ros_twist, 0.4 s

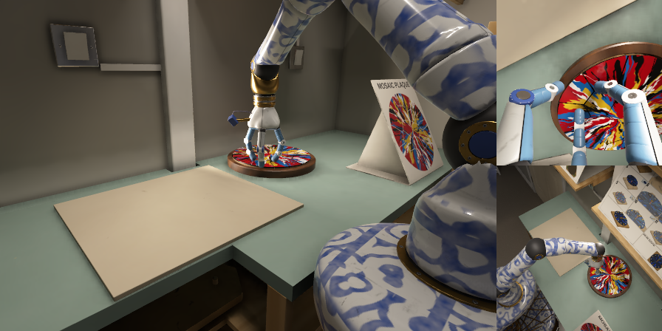R 573 -161 47, 0 -2 -100, 59 -81 1, 53, tips 0 -35 147, 30 17 147, -29 17 147. Base. Camera 29 421 294, 68 -66 -32, -69 -72 1

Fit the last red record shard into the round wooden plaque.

twist: {linear: {x: -0.002, y: 0.000, z: 0.038}, angular: {x: 0.00, y: 0.00, z: 0.00}}
gripper: {position: 0.053}
thumb: {thumb_x: 0.000, thumb_y: 0.000, thumb_z: 0.000}
index: {index_x: 0.000, index_y: 0.000, index_z: 0.000}
middle: {middle_x: 0.000, middle_y: 0.000, middle_z: 0.000}
cmd_vel: {linear: {x: 0.000, y: 0.000}, angular: {z: 0.000}}
